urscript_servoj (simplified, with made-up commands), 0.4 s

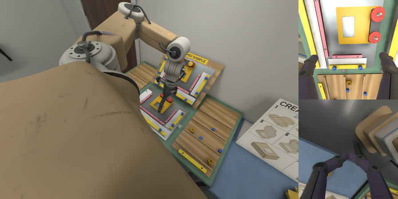R joints 102 49 -115 130 -73 -5 30, 289 -300 147, 0 0 -100, -76 65 0, 0, tips 0 -7 146, 0 6 146. L joints 91 64 -110 119 -73 -9 -11, 297 382 110, 0 0 -100, 91 43 0, 126, tips 0 75 146, 0 -73 147. Torso joints 590. Base. Head 66 52. Camera 47 69 633, 25 56 -79, 91 -41 0
right: servoj([1.7800, 0.8512, -2.0062, 2.2715, -1.2678, -0.0823, 0.5217])
right: rq_move(255)
right: set_thumb([0.000, -0.007, 0.146])
right: set_index([0.000, 0.006, 0.146])
left: servoj([1.5966, 1.1163, -1.9177, 2.0820, -1.2723, -0.1567, -0.1903])
left: rq_move(0)
left: set_thumb([0.000, 0.075, 0.146])
left: set_index([0.000, -0.073, 0.147])
set_torso([0.590])
set_base([0.000, 0.000, 0.0000])
set_head([1.1512, 0.9075])

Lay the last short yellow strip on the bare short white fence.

right: servoj([1.7817, 0.8516, -2.0056, 2.2714, -1.2686, -0.0802, 0.5214])
right: set_thumb([0.000, -0.005, 0.145])
right: set_index([0.000, 0.003, 0.145])
left: servoj([1.5878, 0.9879, -1.9405, 2.1476, -1.2573, -0.2001, -0.0032])
left: rq_move(46)
left: set_thumb([0.000, 0.060, 0.146])
left: set_index([0.000, -0.057, 0.147])
set_base([0.000, 0.000, -0.0004])
